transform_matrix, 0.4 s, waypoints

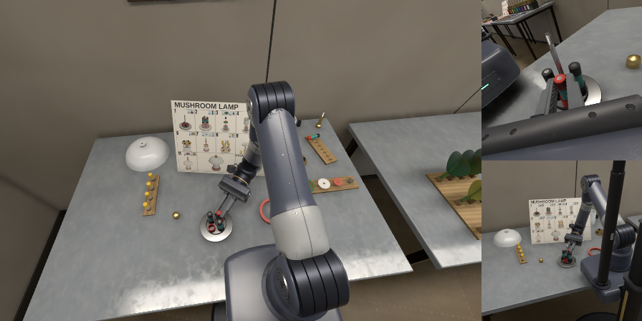R 309 181 73, -74 62 -25, 64 77 0, 17. Base. Head -7 53. Camera 15 144 750, 60 -7 -80, -12 -99 0
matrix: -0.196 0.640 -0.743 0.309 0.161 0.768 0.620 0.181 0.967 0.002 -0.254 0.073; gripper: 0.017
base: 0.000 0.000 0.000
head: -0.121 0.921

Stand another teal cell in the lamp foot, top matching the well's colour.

matrix: -0.198 0.640 -0.742 0.308 0.168 0.768 0.618 0.181 0.966 -0.002 -0.260 0.072; gripper: 0.029
head: -0.132 0.908
